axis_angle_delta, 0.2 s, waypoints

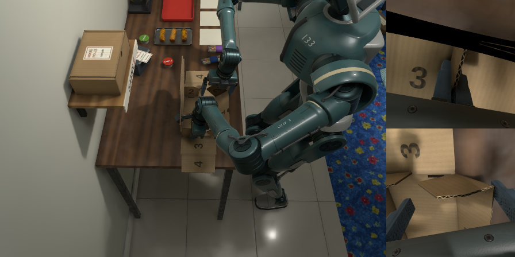R 365 -70 54, 21 0 -98, -97 -13 -20, 109. L 464 120 18, 24 0 -97, -1 -100 0, 2. Base. Camera 442 764 1078, 2 -54 -84, -100 0 -2

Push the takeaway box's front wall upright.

right position: 2.1 -0.3 1.8; rotation: 0.23 0.01 -0.97 2.1; gripper: 10.9
left position: 0.1 0.1 -1.5; rotation: 0.18 -0.85 -0.49 0.3; gripper: 0.0
base: 0.0 0.0 0.0
